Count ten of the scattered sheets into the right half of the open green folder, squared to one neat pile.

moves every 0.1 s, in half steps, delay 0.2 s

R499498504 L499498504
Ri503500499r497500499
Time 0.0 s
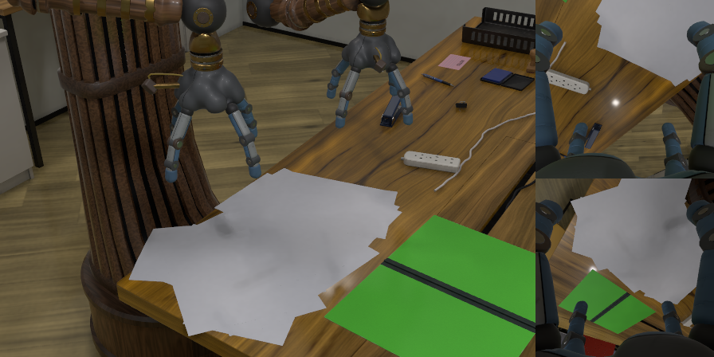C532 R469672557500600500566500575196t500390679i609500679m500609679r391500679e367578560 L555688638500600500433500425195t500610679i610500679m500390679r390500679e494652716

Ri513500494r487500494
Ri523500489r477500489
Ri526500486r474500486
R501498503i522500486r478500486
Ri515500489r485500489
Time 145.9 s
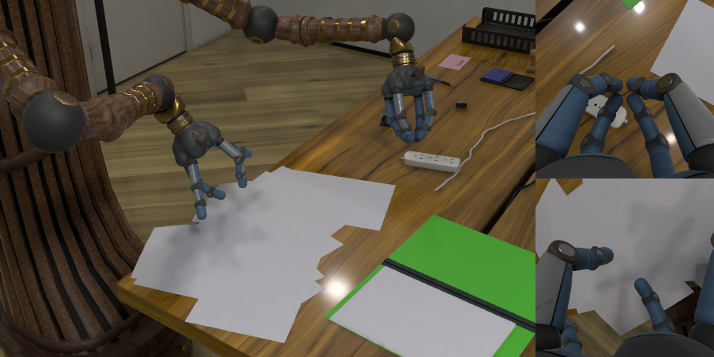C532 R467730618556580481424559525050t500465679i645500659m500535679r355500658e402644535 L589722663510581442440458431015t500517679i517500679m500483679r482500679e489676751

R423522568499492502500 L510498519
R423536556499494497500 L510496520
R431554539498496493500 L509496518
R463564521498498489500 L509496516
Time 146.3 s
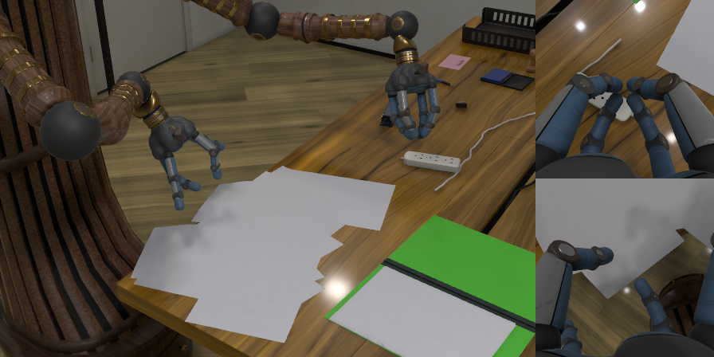C532 R453734632557581484422559521050t500465679i645500659m500535679r355500658e405651541 L592722667510581442441458431015t500517679i517500679m500483679r482500679e490674752

R497566503496500486500 L508498513
R512550496498500489500 L505498510
R513528494498500493500
R508512496499500496500 L497496501
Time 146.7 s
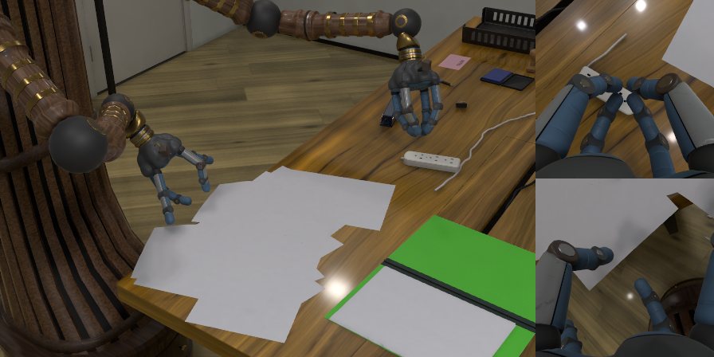C532 R448748636564575483427566519050t500465679i645500659m500535679r355500658e405662548 L594722671510581442440458431015t500517679i517500679m500483679r482500679e490673752

hold
hold
hold
hold
hold
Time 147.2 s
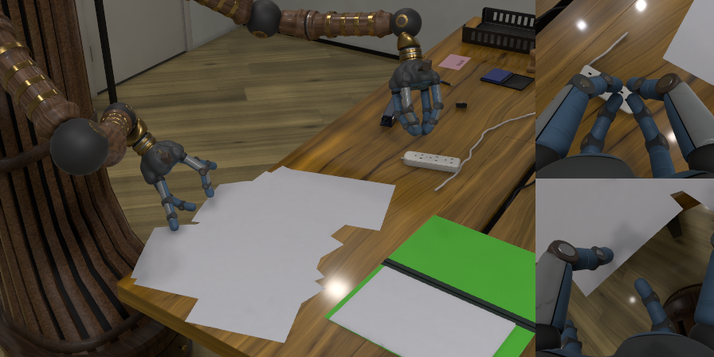C532 R450750635566573483429568519050t500465679i645500659m500535679r355500658e405664549 L595722671510581442440458431015t500517679i517500679m500483679r482500679e491673752

R498500499
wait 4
R525496494495500502500t500505500m500496500
R551494488490500503500
R551490486t500505500m500495500
R540486489500500500500t500505500m500495500
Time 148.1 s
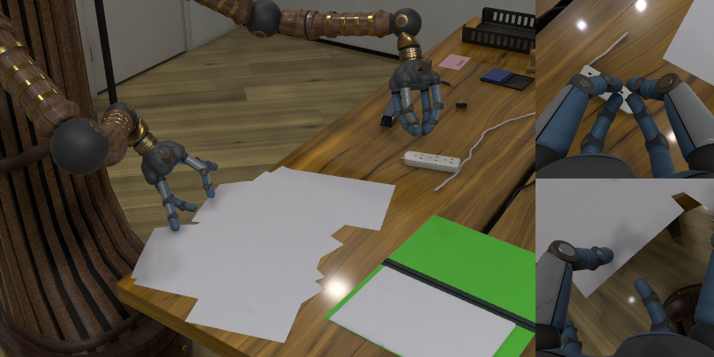C532 R452750634565573482429568517049t500466679i645500659m500534679r355500658e406663550 L594722671510581442440458431015t500517679i517500679m500483679r482500679e491673752

R527482490503500497500t500505500m500495500
R513482494505500498500t500505500m500495500
R503482497504498495500t500505500m500495500
R500482500503498492500t500505500m500495500
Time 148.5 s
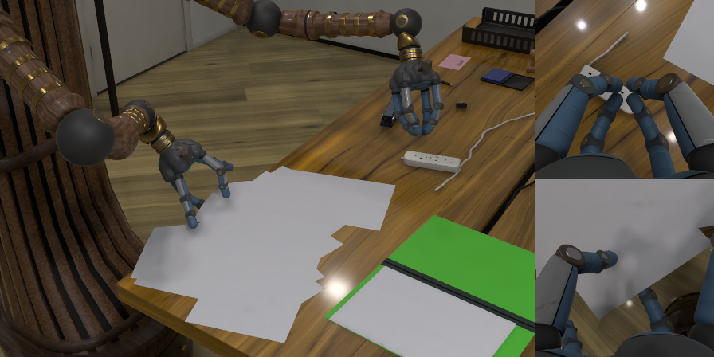C532 R462747632565573481429568517034t500474679i645500659m500528679r355500658e408658548 L595722671510581442440458431015t500517679i517500679m500483679r482500679e490673752

R498484499502500494500t500505500m500495500
R500484500t500505500m500495500
R503486499t500505500m500495500
R505488498501500503500t500505500m500494500
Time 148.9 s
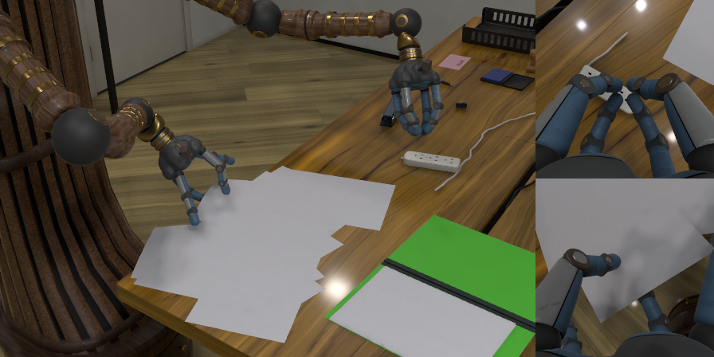C532 R463744632568571483431570518023t500480679i645500659m500522679r355500658e408657547 L595722671510581442440458431015t500517679i517500679m500483679r482500679e490673752

R505488498501500504500t500505500m500494500
R505488498501500504500t500505500m500494500
Rt500505500m500494500
Rt500505500m500494500
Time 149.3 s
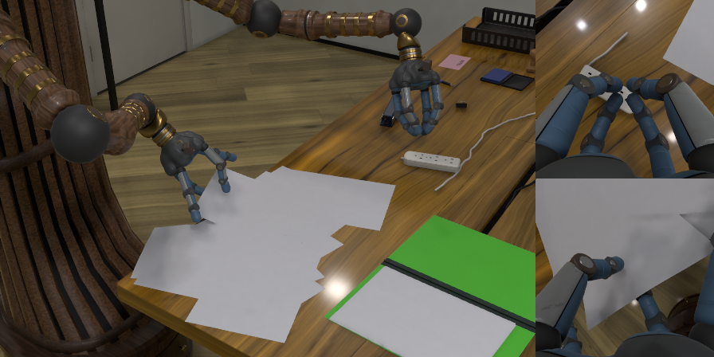C532 R464741631567573483430569518012t500486679i645500659m500517679r355500658e408655546 L595722671510581442440458431015t500517679i517500679m500483679r482500679e490673752

R498498506t500505500m500493499
R502498513t500505500m500492501
R505498527t500507501m500492501
R508498543m500491499
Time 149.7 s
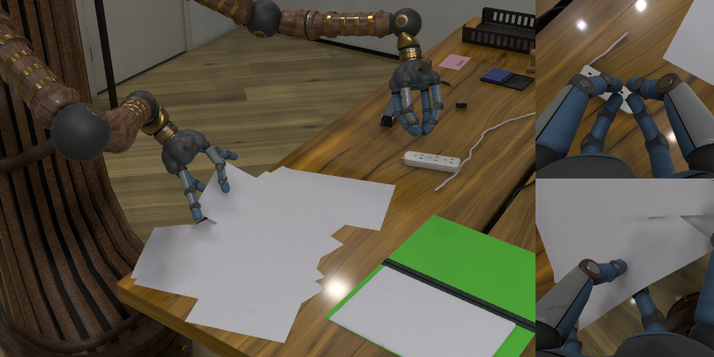C532 R464741632566573483429568518000t500491679i645500659m500511680r355500658e408654546 L595722671510581442440458431015t500517679i517500679m500483679r482500679e490673752

R512496557t500508495i499500500m500487495r501500501
R512496562t500510494i496500503m500485493r504500504
R514498562i495500504r507500505
R513498560i497500503r507500506
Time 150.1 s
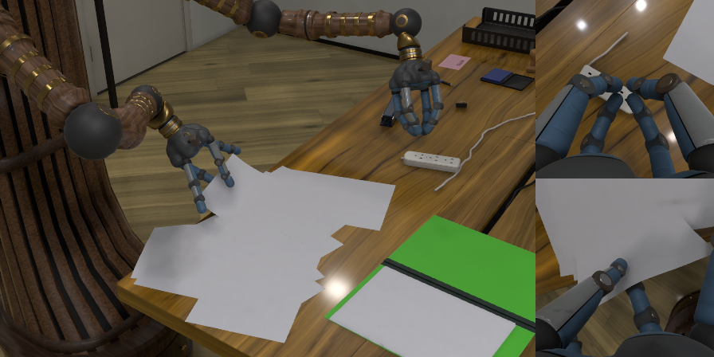C532 R467740640566573483429568518000t500491683i644500660m500510684r355500659e413658554 L595722671510581442441458431015t500517679i517500679m500483679r482500679e490673752

R509496548i499500501r507500505
R505496534r508500506
R503498516i499500500r504500503
R498498506i499500501r504500503
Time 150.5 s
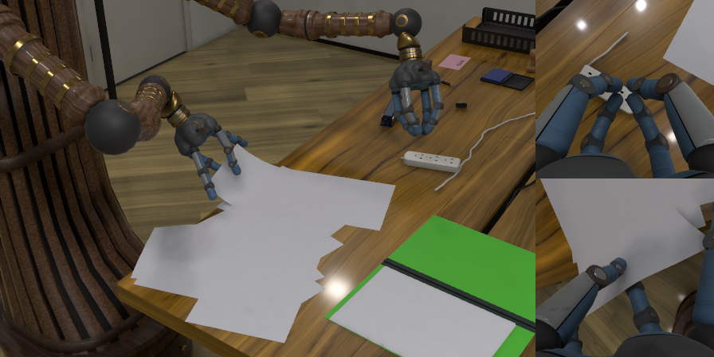C532 R470740654566573482429568518000t500490683i636500666m500509683r364500666e420662567 L595722671510581442440458431015t500517679i517500679m500483679r482500679e491673752

hold
Ri496500502r501500501
Ri498500501
Ri499500501r499500499
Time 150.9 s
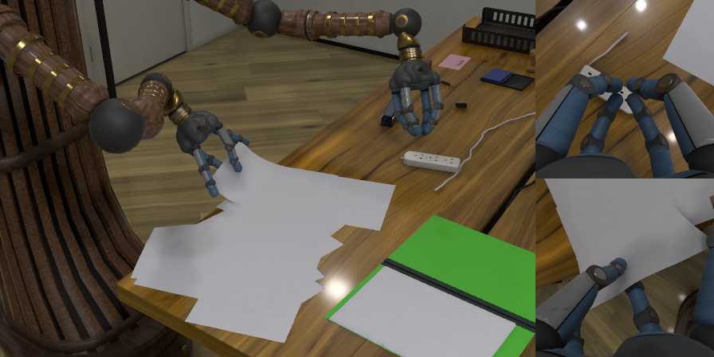C532 R470740655566573483429568518000t500490683i635500666m500509683r369500669e420662567 L595722671510581442440458431015t500517679i517500679m500483679r482500679e491673752

Ri496500502r497500498
R498490499502500501500i496500502
R499476497502502505500i499500500
R503452497502504511500i497500501
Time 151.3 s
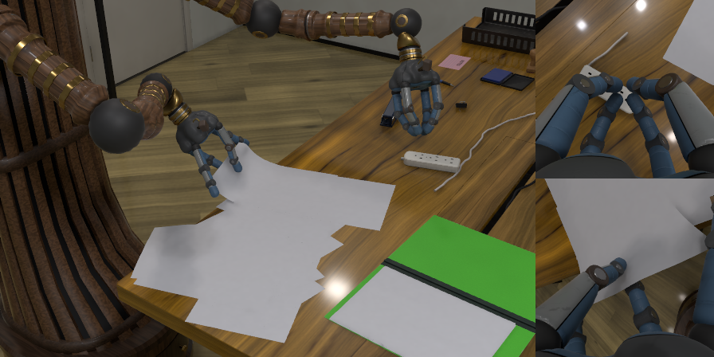C532 R470740655566573483429568518000t500490683i630500670m500509683r369500669e420662567 L595722671510581442440458431015t500517679i517500679m500483679r482500679e490673752

R507422498504508518500i497500502
R511402498507508522500
R521394495507506522500
R529394489506504519500
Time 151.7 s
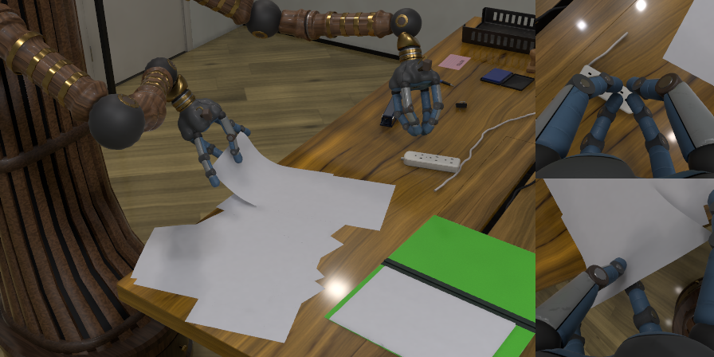C532 R472727655557580483423560523000t500490683i627500671m500508683r365500667e422656564 L595722671510581442440458431015t500517679i517500679m500483679r482500679e490673752

R537398485505502515500
R546404484503500510500
R553408482500500506500
R557414477499502502500
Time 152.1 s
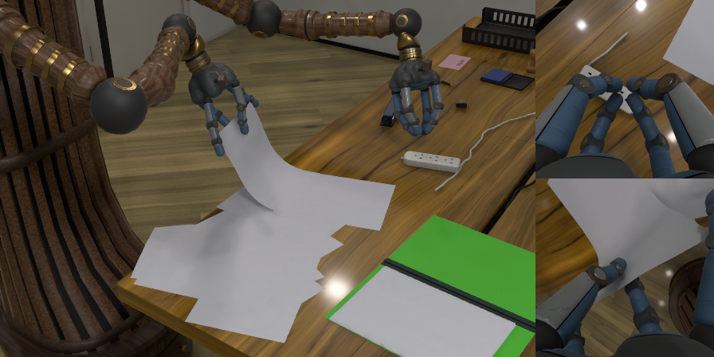C532 R477708653547587485417549527000t500490683i626500672m500508683r365500667e424647561 L595722671510581442440458431015t500517679i517500679m500483679r482500679e490673752

R562420473499502496500
R566428468499502491500
R569434461496504488500
R568444450495506485500
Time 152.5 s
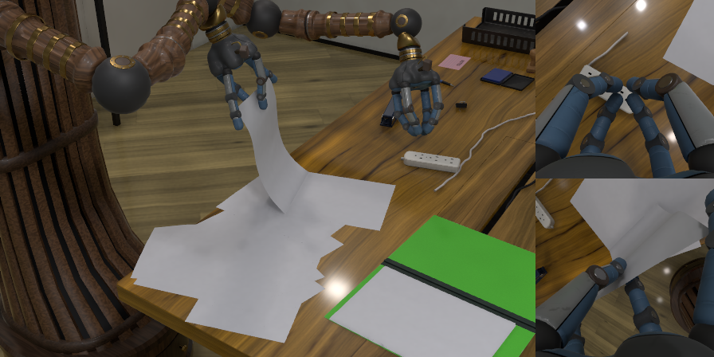C532 R490689648545588485416547528000t500490683i626500672m500508683r365500667e427636560 L595722671510581442440458431015t500517679i517500679m500483679r482500679e490673752

R567454441495506483500
R566466434494506481500
R563476429494506481500
R559484423493506483500e482488473
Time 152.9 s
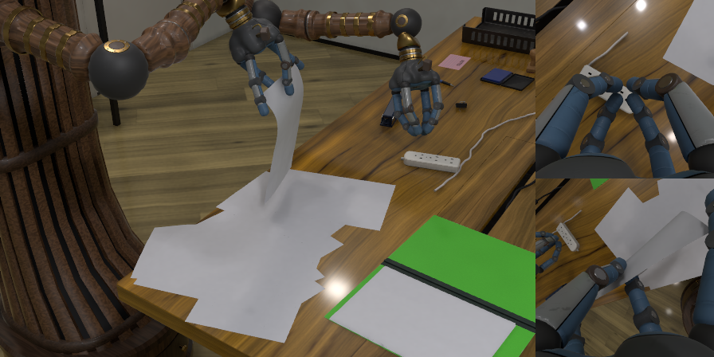C532 R509675636553582480423557529000t500490683i626500672m500508683r365500667e426627556 L595722671510581442440458431015t500517679i517500679m500483679r482500679e490673752

R551490420493508485500e482488473
R544494416495508485500
R539496412494508487500
R537496405494510487500
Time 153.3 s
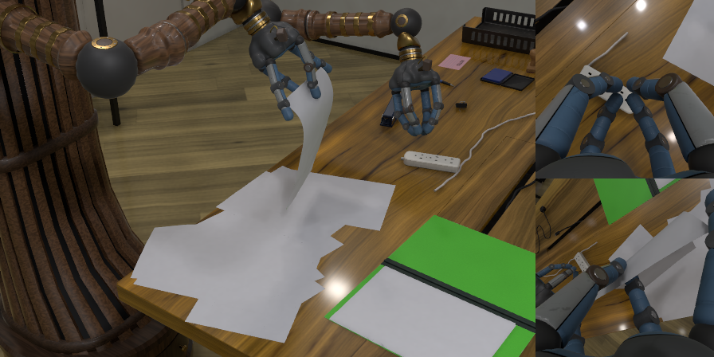C532 R522672618561574473432567530000t500490683i626500672m500509683r365500667e421625549 L594722671510581442440458431015t500517679i517500679m500483679r482500679e490673752

R534496404494510487500
R532496403493508489500
R531496401493508489500
R530498402493508489500
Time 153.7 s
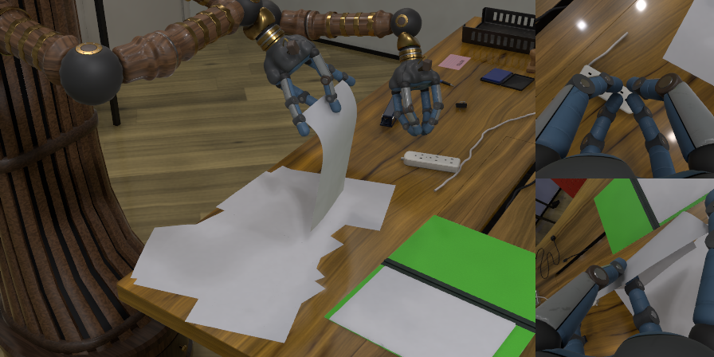C532 R530671600564569466439573531000t500490683i626500672m500509683r365500667e417625544 L595722671510581442440458431015t500517679i517500679m500483679r482500679e490673752

R530500402495510490500
R532498401496510488500e483500483
R534498402494508487500
R534498402493508489500
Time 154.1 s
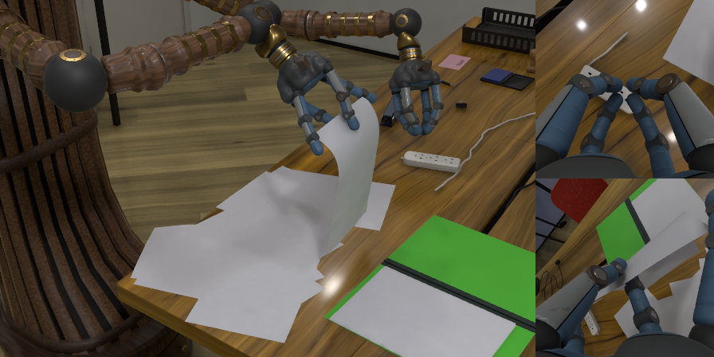C532 R538671575567561458447579532000t500490683i626500672m500509683r365500667e410625537 L595722671510581442440458431015t500517679i517500679m500483679r482500679e490673752

R536500404493508489500
R539498406493508489500
R545500408493506489500
R551500410493504489500
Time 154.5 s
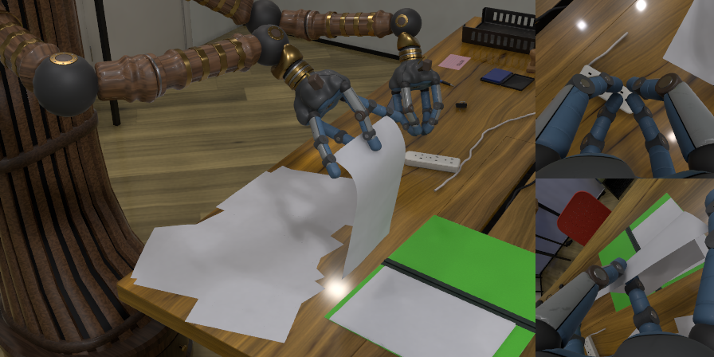C532 R547671552568554451456584531000t500490683i626500672m500509683r365500667e408626536 L595722671510581442440458431015t500517679i517500679m500483679r482500679e490673752

R554500413493504489500
R559500417493504489500
R564502421493502489500
R566504426493500489500e544508549
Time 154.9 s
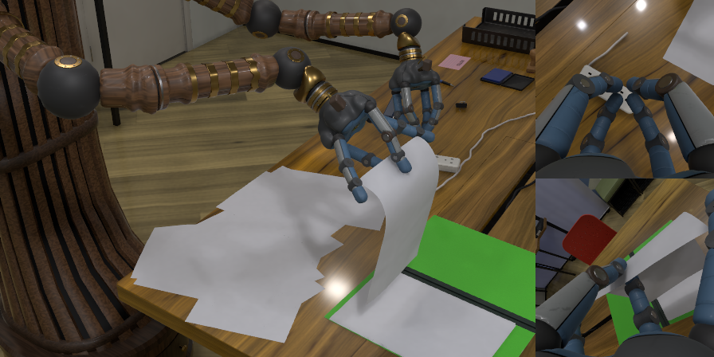C532 R559671532569547445463588528000t500491683i626500672m500509683r365500667e412628539 L595722671511581442440458431015t500517679i517500679m500483679r482500679e490673752

R564508431493500489500e551508560
R560512443495500490500
R546528459494498492500
R533544471494498492500
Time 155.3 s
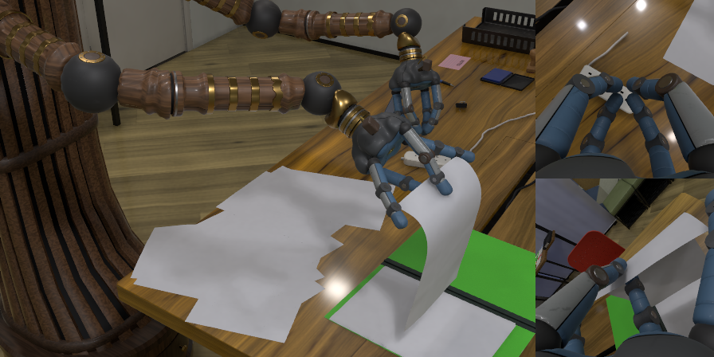C532 R575673515572539443469592525000t500491683i626500672m500509683r365500667e421629551 L595722671511581442441458431015t500517679i517500679m500483679r482500679e490673753

R516554484
R481564512500500500500
R450570540504500506500
R432564550508500507500
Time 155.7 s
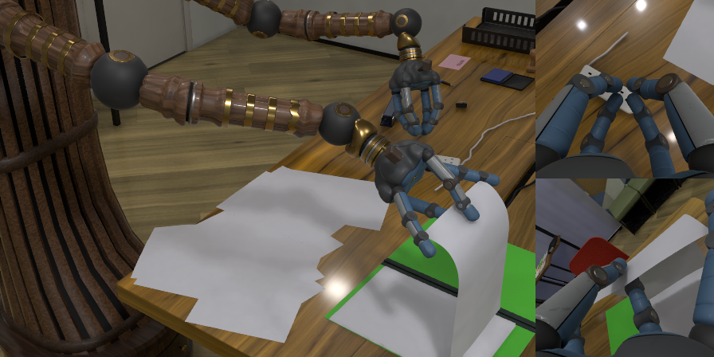C532 R581683509573535442472594522000t500491683i626500672m500509683r365500667e425636558 L595722671510581442441458431015t500517679i517500679m500483679r482500679e490673752

R428556555509500510500
R427556557510500514500e465520467
R431560558512500515500e473518476
R435566553512500515500
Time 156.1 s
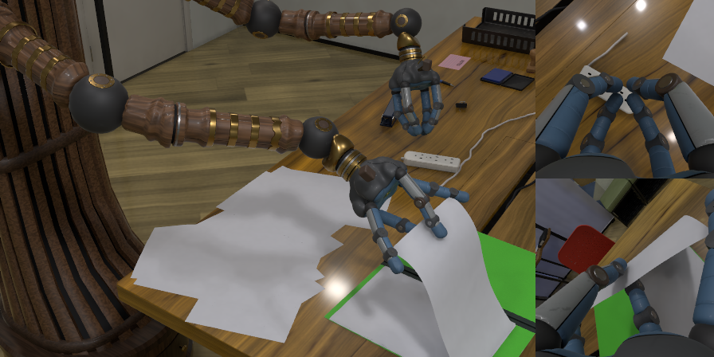C532 R569696518571542444468591526000t500491683i626500672m500509683r365500667e416642549 L594722671510581442440458431015t500517679i517500679m500483679r482500679e490673752

R440576549513500517500
R449584542515500518500
R462588531515500518500
R476590521513500517500
